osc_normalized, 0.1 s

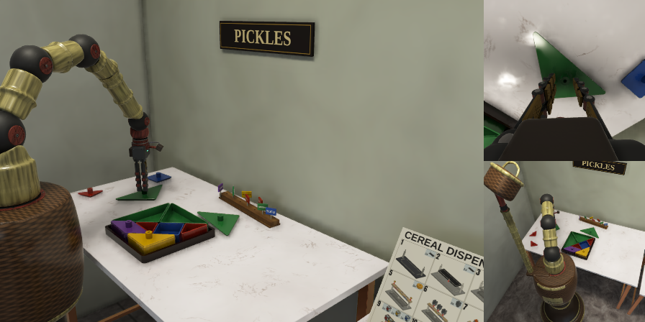R 683 145 52, 0 0 -100, 87 50 0, 39. Base. Camera -626 -1242 757, 79 53 -31, 56 -83 -1

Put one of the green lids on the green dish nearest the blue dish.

[-0.004, 0.003, -0.027, 0.000, 0.000, 0.000, 0.57, 0.000, 0.000, 0.000]
